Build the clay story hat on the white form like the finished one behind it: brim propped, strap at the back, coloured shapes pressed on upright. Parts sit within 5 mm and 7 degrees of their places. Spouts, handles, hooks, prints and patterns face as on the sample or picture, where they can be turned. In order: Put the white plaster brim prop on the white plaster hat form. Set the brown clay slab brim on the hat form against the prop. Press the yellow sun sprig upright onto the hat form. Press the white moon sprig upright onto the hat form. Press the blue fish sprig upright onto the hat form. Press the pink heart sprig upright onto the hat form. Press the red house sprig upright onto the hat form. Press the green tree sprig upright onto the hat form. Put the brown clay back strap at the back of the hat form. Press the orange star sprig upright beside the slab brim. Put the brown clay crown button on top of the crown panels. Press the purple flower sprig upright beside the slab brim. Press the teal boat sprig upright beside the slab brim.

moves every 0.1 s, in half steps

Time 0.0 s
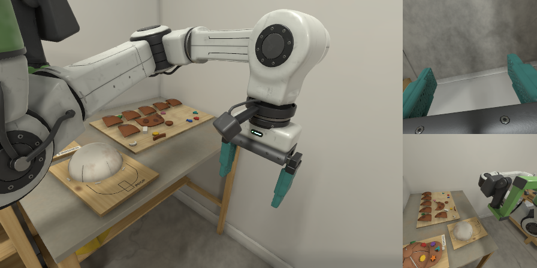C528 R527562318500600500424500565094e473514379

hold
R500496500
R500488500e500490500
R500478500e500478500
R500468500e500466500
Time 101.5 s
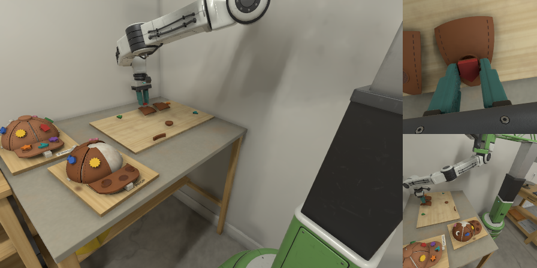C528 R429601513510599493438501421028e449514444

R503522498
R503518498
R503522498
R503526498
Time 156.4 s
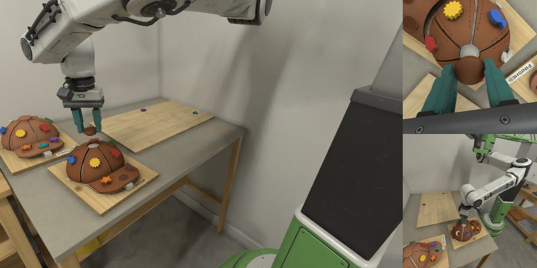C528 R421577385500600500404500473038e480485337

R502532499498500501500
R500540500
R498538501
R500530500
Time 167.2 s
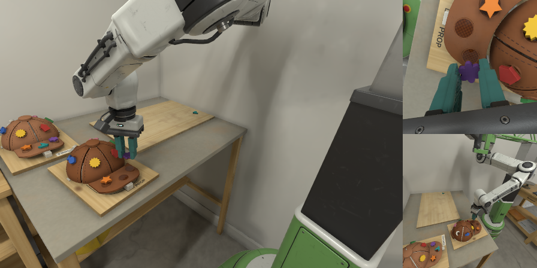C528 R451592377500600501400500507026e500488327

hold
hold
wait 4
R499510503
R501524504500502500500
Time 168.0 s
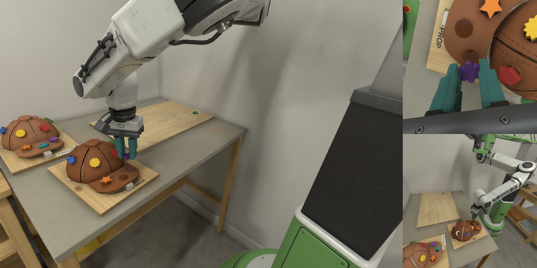C528 R451593377500600501400500507026e499489328

R499540503
R501548502497502499500
R501542502
R500532500
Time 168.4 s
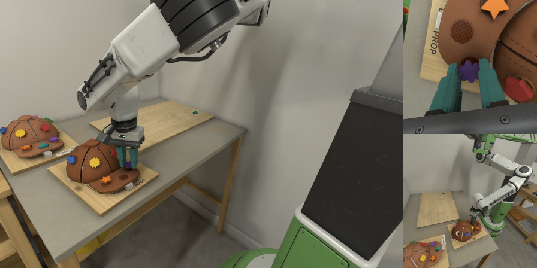C528 R451602378501600500400501509026e497495329

R500522500
R500518500
R500522500
R500526500
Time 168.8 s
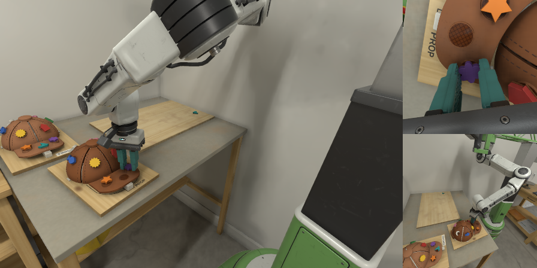C528 R451604378500600500400500508026e497497330

R500516500
R500500500
R500486500
R500476500
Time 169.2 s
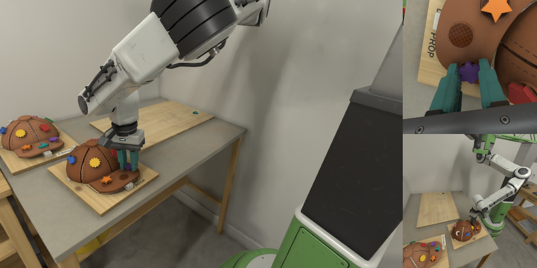C528 R451604378501600500400501509026e497497329

R499478498
hold
hold
hold
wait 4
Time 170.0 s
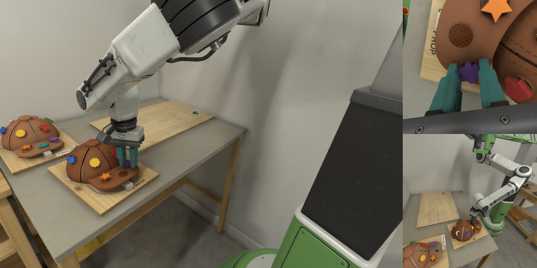C528 R451601377500600500400500509026e498495329

R502506499
R502512499
R500516500
R498514501
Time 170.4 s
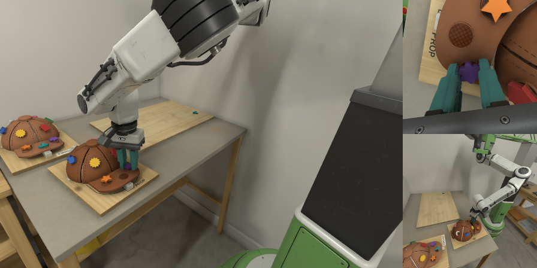C528 R451604377501600500400501509026e498496329

R500508500
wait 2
R500502500500500500510
R500502500500500500507
hold
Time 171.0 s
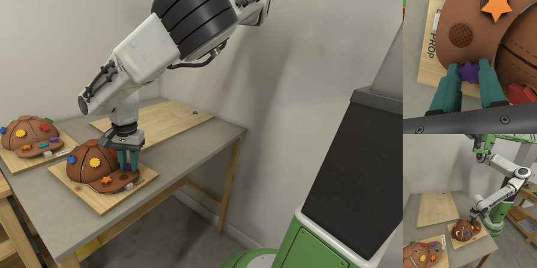C528 R451604377500600500400500509026e497497329

hold
hold
hold
R500496500
R500486500
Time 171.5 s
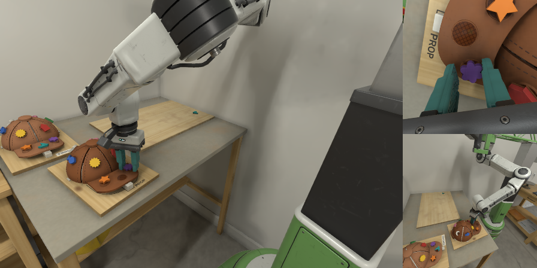C528 R451604377500600500400500509033e497497329

R504480509500500500509
R510482525
R518486548500504500500
R525488570500508500500
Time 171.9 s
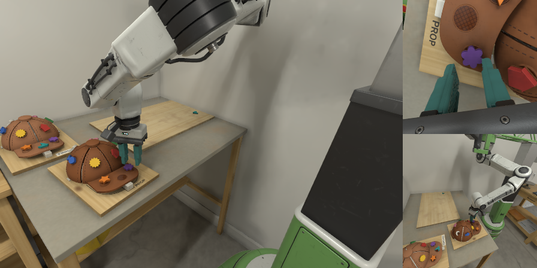C528 R453601382500600500400500510036e496495330

R532490587500510500500
R536492596502512499500
R536494601502514499500
R536494604500514500500
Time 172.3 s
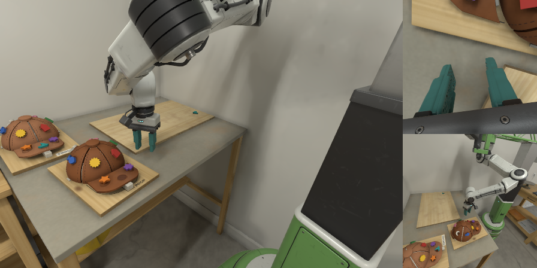C528 R460599402500600500402500518042e487500335

R536494604500512500500
R538496602500512500500
R538498602500514500500
R538498602500514500500
